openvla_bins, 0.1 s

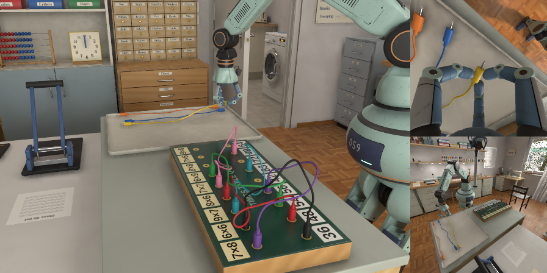R 76 -122 1340, 0 93 37, 37 35 -86, 16, tips 0 -17 132, 13 8 132, -13 8 132. Base. Camera 436, 0 -93 -37

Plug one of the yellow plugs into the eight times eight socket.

121 121 121 128 129 130 24 128 128 128 128 128 128 128 128 128 128 128 128
